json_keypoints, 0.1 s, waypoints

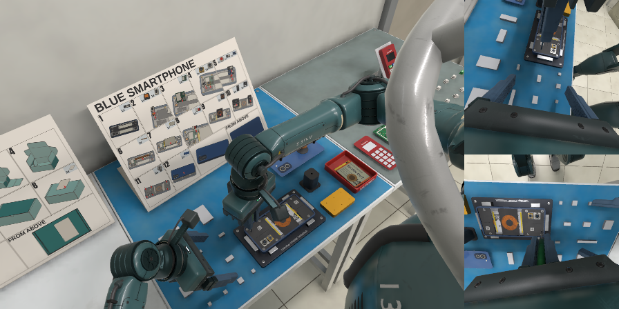R 389 -94 892, 0 0 -100, 0 100 0, 12. L 403 9 867, -16 -62 -76, -97 26 0, 100. Base. Camera 151 191 1525, 46 -48 -75, -77 -64 -7
{"right": {"points": [389.3, -93.5, 1012.5, 389.4, -110.1, 892.5, 389.3, -77.8, 892.4]}, "left": {"points": [422.8, 84.0, 958.8, 345.1, 24.6, 867.0, 461.0, -6.1, 867.1]}, "base": [0.0, 0.0, 0.000]}

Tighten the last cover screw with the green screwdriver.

{"right": {"points": [384.7, -93.9, 1013.6, 387.8, -103.9, 893.6, 381.7, -84.8, 893.6]}, "left": {"points": [423.0, 83.9, 958.6, 345.2, 24.6, 866.8, 461.1, -6.2, 866.8]}, "base": [-0.5, -0.3, 0.000]}
